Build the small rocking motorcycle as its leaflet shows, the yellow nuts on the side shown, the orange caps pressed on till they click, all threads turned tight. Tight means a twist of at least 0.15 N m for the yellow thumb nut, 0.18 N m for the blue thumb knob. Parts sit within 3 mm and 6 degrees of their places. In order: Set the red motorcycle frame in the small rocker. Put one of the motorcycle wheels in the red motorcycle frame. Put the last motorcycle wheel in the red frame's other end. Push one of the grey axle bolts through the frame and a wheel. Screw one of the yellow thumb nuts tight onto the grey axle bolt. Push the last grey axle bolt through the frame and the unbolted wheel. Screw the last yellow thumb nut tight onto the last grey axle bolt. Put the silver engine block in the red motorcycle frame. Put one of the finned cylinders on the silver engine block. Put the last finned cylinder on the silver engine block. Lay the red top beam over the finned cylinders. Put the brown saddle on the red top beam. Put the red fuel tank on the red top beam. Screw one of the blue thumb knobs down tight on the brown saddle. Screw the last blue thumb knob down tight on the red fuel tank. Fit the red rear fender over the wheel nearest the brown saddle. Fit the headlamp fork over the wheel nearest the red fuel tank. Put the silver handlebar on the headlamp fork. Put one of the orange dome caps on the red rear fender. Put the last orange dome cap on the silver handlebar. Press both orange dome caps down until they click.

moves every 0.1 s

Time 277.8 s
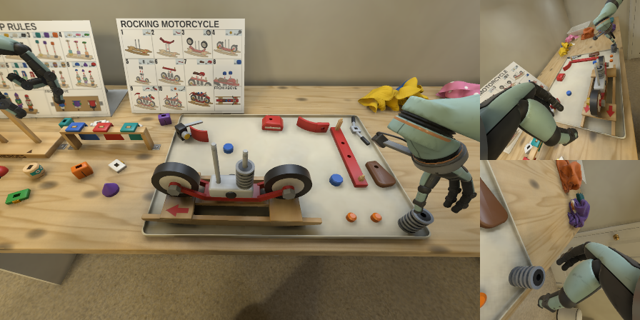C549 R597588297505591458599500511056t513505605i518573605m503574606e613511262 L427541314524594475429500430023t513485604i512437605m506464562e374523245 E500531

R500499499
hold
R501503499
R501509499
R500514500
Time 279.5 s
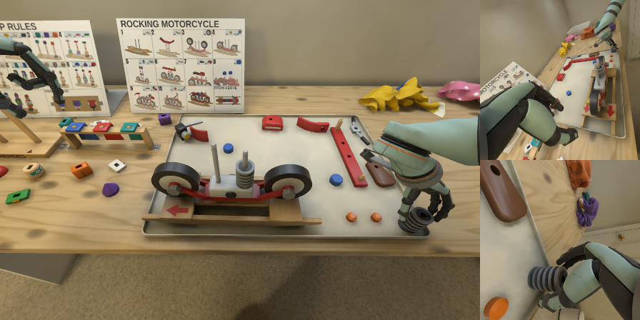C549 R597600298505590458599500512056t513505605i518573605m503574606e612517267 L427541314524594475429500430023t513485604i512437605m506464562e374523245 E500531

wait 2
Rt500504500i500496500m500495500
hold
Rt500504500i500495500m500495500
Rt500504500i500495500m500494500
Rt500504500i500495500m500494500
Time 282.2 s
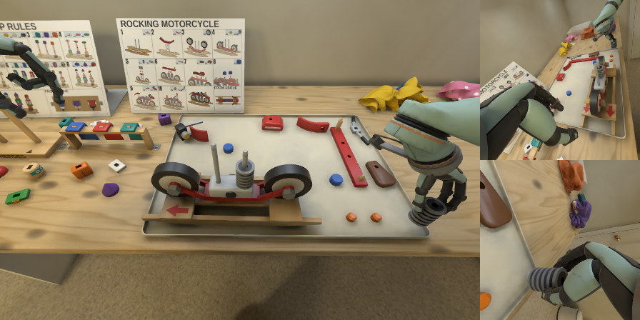C549 R596587298505591458599500513032t513515605i518560606m503558606e612511262 L427541314524594475429500430023t513485604i512437605m506464562e374523244 E500531

R482457501500492500500t501514497i499492498m500495498
R470463503499486501500t501515497i499491498m500494498
R458471505499481501500
R448478506500476501500
R444481506500474501500t500513498i500492498m501495499
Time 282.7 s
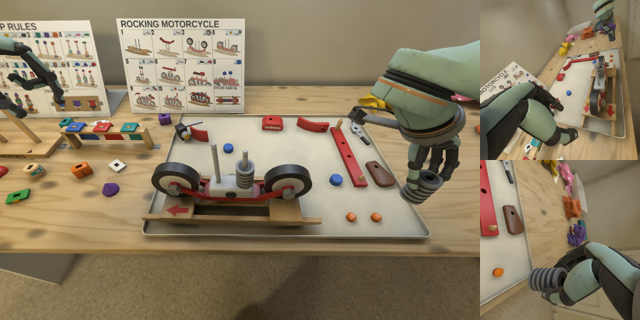C549 R581570300515591461593501537031t513515604i518559605m503558606e602499263 L427541314524594475429500430023t513485604i512437605m506464562e374523245 E500531

R444482506499474501500t500514497i500491498m501494498
R444482506500474501500
R444482506500474502500
R444482505499474502500e469493511
R444482506500474502500
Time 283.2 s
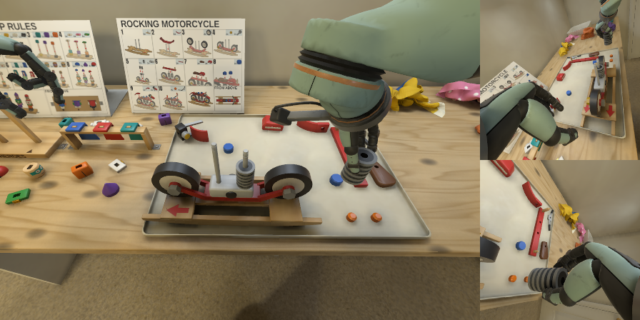C549 R550561304531591472563502577031t512515604i518559605m503558606e584492270 L427541314524594475429500430023t513485604i512437605m506464562e375523245 E500531

R445482506500474503500
R445482505500473503500
R445482505500473502500
R445482506500473502500
R445482506500473502500
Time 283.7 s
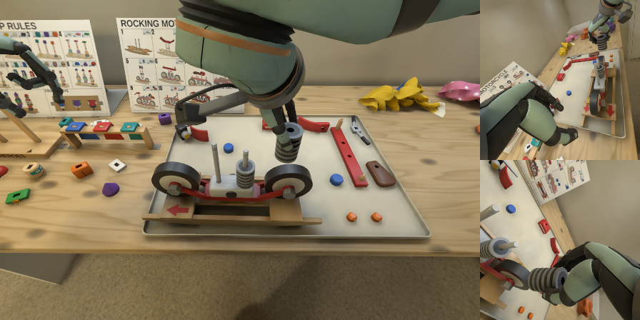C549 R519551308540591489517504598031t512515604i518559605m503558606e567488272 L427541314524594475429500430023t513485604i512437605m506464562e375523245 E500531

R447482506500474502500
R451484505500476503500
R456489504500478503500e481510509
R469497503500484502500
R482504503500490501500t502514498
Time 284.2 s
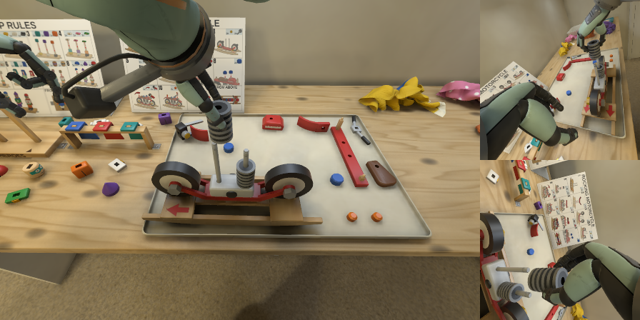C549 R491544312539592507471505596031t512515604i518559605m503558606e555490274 L427540314524594475429500430023t513485604i512437605m506464562e375523245 E500531

R492505501
R499504499t502512498i499493498m500495499
R501502499t501510499i499494499m500496499
hold
R501499499500500501500
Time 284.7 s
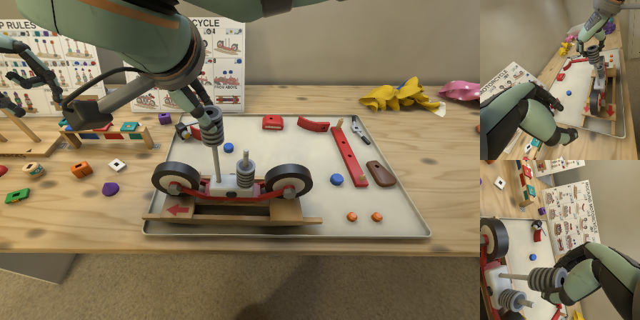C549 R489546312538592509467505594032t514515605i518560605m503558606e553492275 L427540314524594475429500430023t513485604i512437605m506464562e375523245 E500531

Rt500511498
hold
R502499499
R502500500
R501502500499500500500
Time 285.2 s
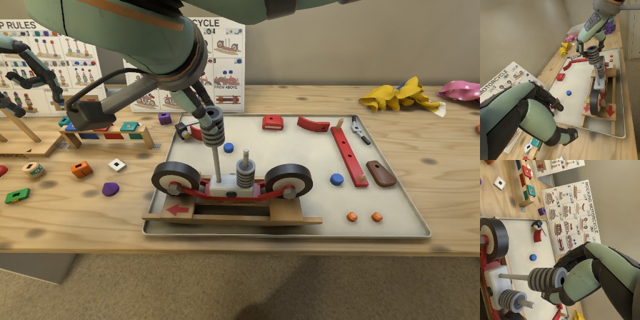C549 R489547313537592508467505594032t514515605i518560606m503558606e554492276 L427540314524594475429500430023t513485604i512437605m506464562e375523245 E500531

R501503500498500501500
R501503499
R501503499
R501503499
R501503499
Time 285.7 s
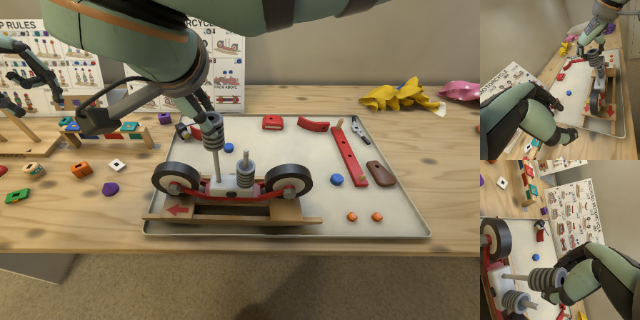C549 R489550313536593507467506594032t514515605i518560606m503558606e554493277 L427540314524594475429500430023t513485604i512437605m506464562e375523245 E500531

R501502499t499510498
R501501499
hold
hold
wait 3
R502498499
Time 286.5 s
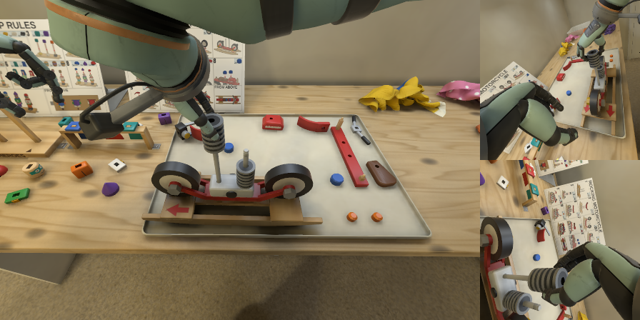C549 R489551313536593507467506594032t512514604i518559606m503558606e554494277 L427540314524594475429500430023t513485604i512437605m506464562e375523244 E500531

hold
hold
hold
hold
R501501498501500499500
R501506498
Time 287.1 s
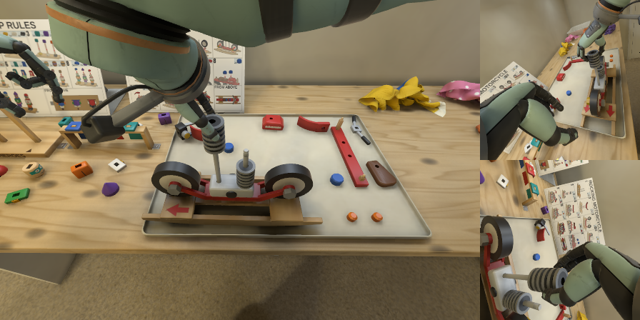C549 R489551313537592508467505594032t512514604i518559606m503558606e554494277 L427540314524594475429500430023t513485604i512437605m506464562e375523245 E500531

R500513498501500499500
R500520498
R501528498t502512498i500494498
R501530499t501511499i500495499
R502530499
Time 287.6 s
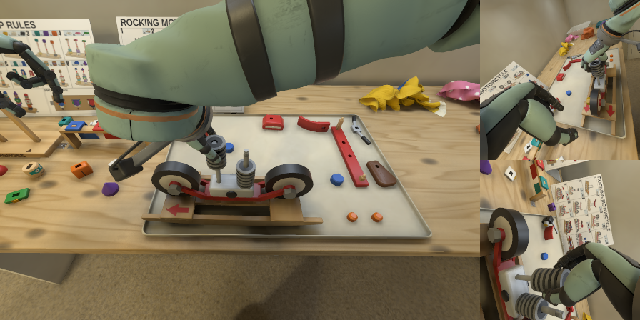C549 R489565312538592508467505594032t513515604i518559605m503559606e552499281 L427540314524594475429500430023t513485604i512437605m506464562e375523244 E500531

R502529499i500495499
R501525498i500494498
R501520499t500512498i500493498m500495498e496516509
R501513499t500510499i499494499m500495499
R502506499t500510498i499495499
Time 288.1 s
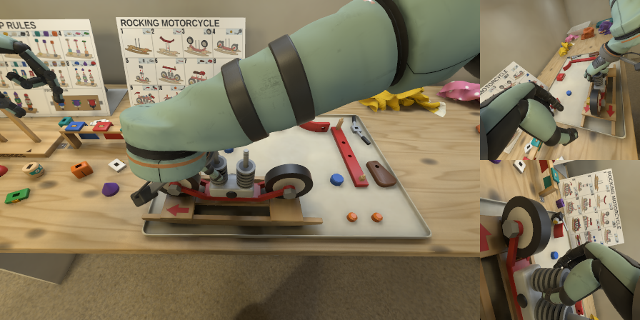C549 R489577312538592508467505594032t513515605i518559605m503559606e550506285 L427540314524594475429500430023t513485604i512437605m506464562e375523244 E500531

hold
R501499499501500500500t500511498
Rt500510499i500494499
hold
hold
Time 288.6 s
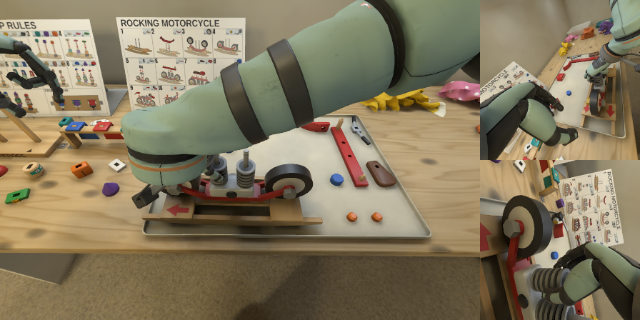C549 R489577313538592509467505594032t513515605i518559605m503559606e549506285 L427540314524594475429500430023t513485604i512437605m506464562e375523245 E500531

R502499499t500510498
R502500499
R501502499499500500500
R501502499t500511498m501495498
R501501499t500510499
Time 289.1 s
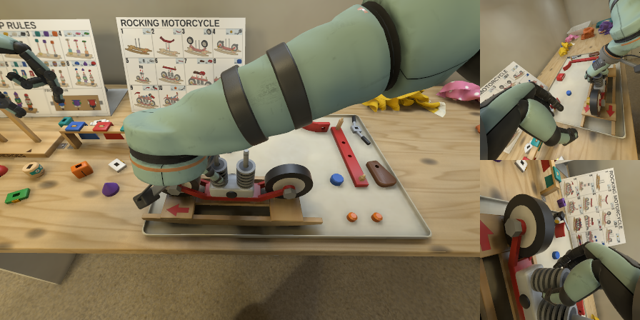C549 R489579313538592508467506594032t513515604i518559605m503559606e549507285 L427540314524594475429500430023t513485604i512437605m506464562e375523245 E500531

R501501499
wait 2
Rt500508499i499496499m500496499
Rt500503500i500499500m500499500
Rt500499500i500501500m500501500
Rt500499500i500501500m500501500
Rt500498500i500502500m500502500
Rt500497500i500502500m500502500
Rt500494500i500507500m500507500
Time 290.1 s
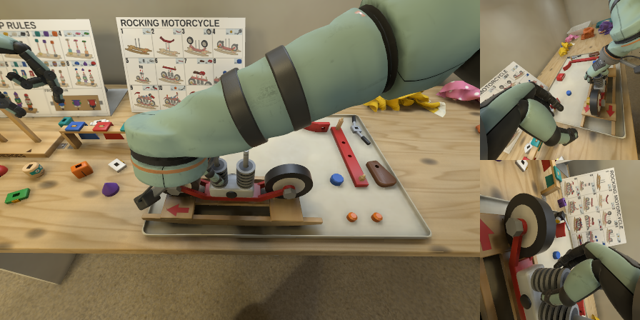C549 R489579313538592508467506594038t512511605i518562605m503562606e549507286 L427540314524594475429500430023t513485604i512437605m506464562e375523245 E500531

Rt500491500i500511500m500512500
Rt500495500m500510499
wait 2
Rt500501500
hold
R501498499
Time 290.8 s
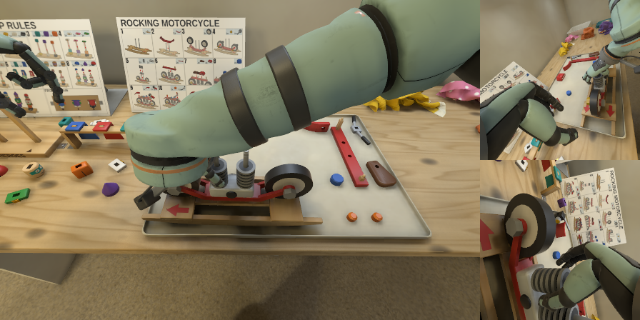C549 R489579313538592508467506594054t512506605i518572605m503573605e549507286 L427540314524594475429500430023t513485604i512437605m506464562e375523245 E500531

R501496499
R501491499
R501486499
R501478499
R501471499
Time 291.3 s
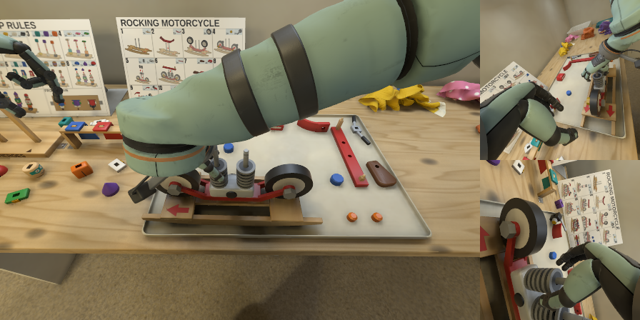C549 R489573313538592508467506594053t512506605i518572605m503573605e550504284 L427540314524594475429500430023t513485604i512437605m506464562e375523244 E500531

R503465500500501500500
R506462502500503501500
R515467505501508502500
R526475510503515502500
R536486516504521503500
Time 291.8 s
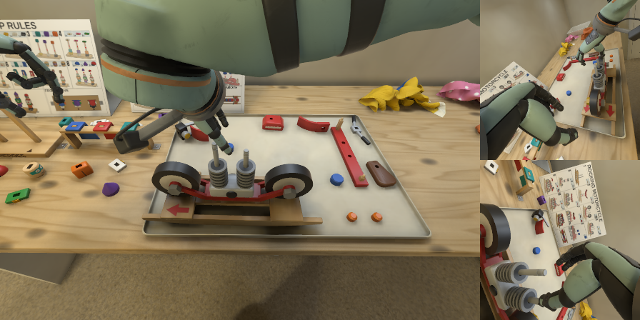C549 R493557315537593505476504597053t512506605i518572605m503573605e556495279 L427540314524594475429500430023t513485604i512437605m506464562e375523245 E500531

R543494519504525504500e521501501
R547498520505527504500
R547499520505527504500
R547499519505527504500
R547499519505527504500
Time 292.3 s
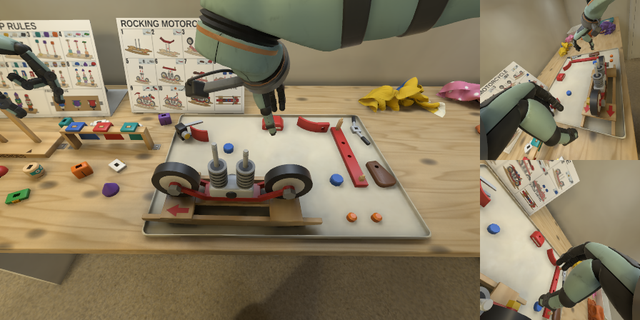C549 R519555326528596496529495596053t512506605i518572605m503573605e568496278 L427541314524594475429500430023t513485604i512437605m506464562e375523244 E500531

R547499520505527504500
R548499520505527504500
R548499519505528504500
R548499519505528504500
R547500519505527504500
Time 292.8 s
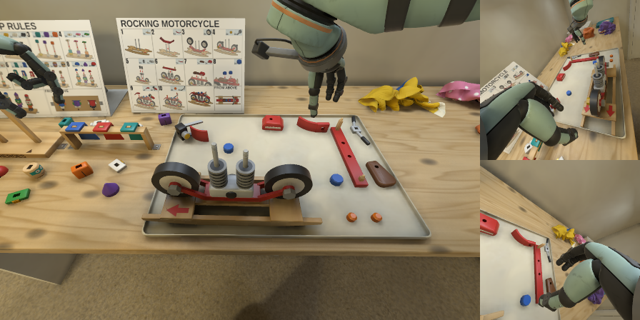C549 R545555338516598492574493567053t512506605i518572605m503573605e578498277 L427541314524594475429500430023t513485604i512437605m506464562e375523244 E500531

R546502519505526504500
R543510517505524504500e510519510
R539520515504522503500
R533533513504519502500
R528543511504515502500
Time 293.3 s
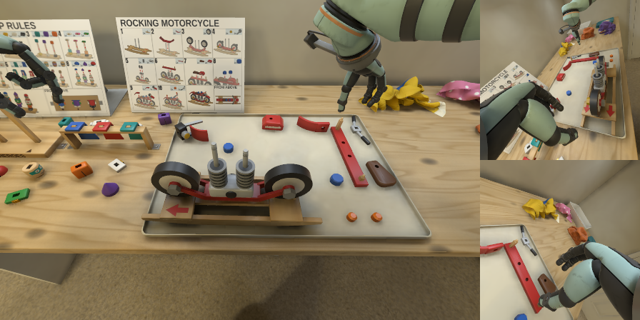C549 R566565347506600495596496528053t512506605i518572605m503573605e583507281 L427540314524594475429500430023t513485604i512437605m506464562e374523244 E500531

R526548509503514502500
R524549508503514502500
R522546507503512502500
R520540507502511502500
R515529505502508502500
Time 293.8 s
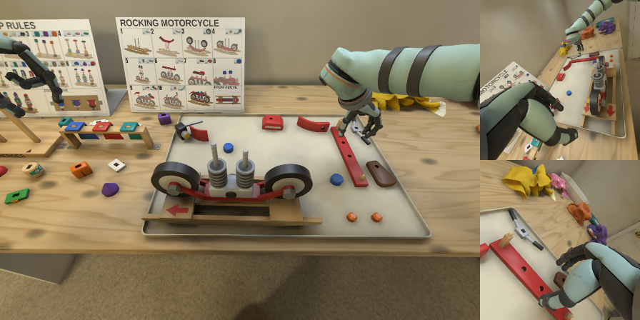C549 R579591352501600498600499503053t512506605i518572605m503573605e586524287 L427540314524594475429500430023t513485604i512437605m506464562e374523244 E500531

R509517502502505501500
R504507499
hold
hold
hold
